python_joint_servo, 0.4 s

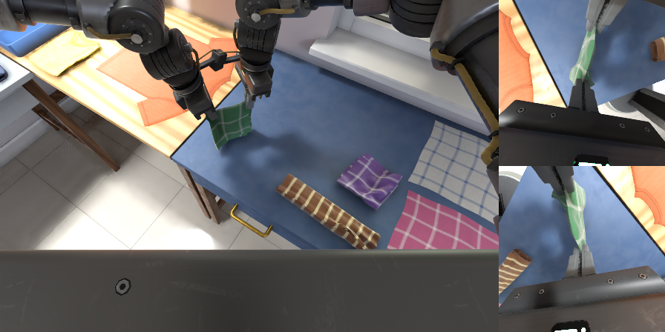R joints 98 -1 -112 75 -65 13 56, 570 0 914, 3 9 -100, 93 37 6, 3. L joints 99 23 -111 106 -55 -4 103, 531 95 915, 16 -25 -96, -93 -36 -6, 2. Torso joints 733. Base. Head 0 62. Camera 115 0 1410, 47 0 -88, 0 -100 0
right.servo_j([1.717, -0.017, -1.947, 1.302, -1.140, 0.235, 0.977])
right.gripper.move(0.003)
left.servo_j([1.723, 0.399, -1.934, 1.850, -0.966, -0.070, 1.797])
left.gripper.move(0.002)
torso.move(0.733)
base.move(0.000, 0.000, 0.000)
head.move(-0.001, 1.081)

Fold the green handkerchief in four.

right.servo_j([1.699, -0.012, -1.925, 1.248, -1.149, 0.181, 1.120])
right.gripper.move(0.000)
left.servo_j([1.735, 0.374, -1.981, 1.665, -0.902, 0.059, 1.465])
left.gripper.move(0.000)
head.move(-0.004, 1.082)
